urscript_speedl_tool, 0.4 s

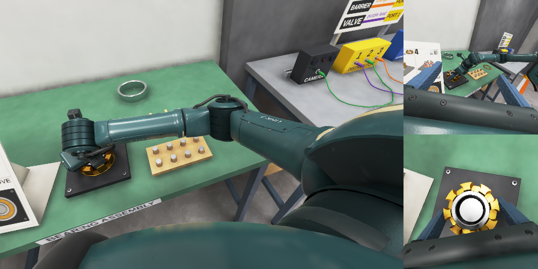R -315 458 326, -37 85 37, 71 0 71, 97. L -405 188 -24, 41 7 91, 91 -3 -41, 110. Base. Head -31 48. Camera 497, 0 74 67, 100 0 0

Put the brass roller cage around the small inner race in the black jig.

speedl(in_tool([-0.002, 0.002, 0.002, -0.01, 0.00, 0.00]), a=5) # right
rq_move(0) # right
speedl(in_tool([0.000, 0.000, 0.000, 0.00, 0.00, 0.00]), a=5) # left
rq_move(0) # left
set_base([0.000, 0.000, 0.000])
set_head([0.00, 0.00])
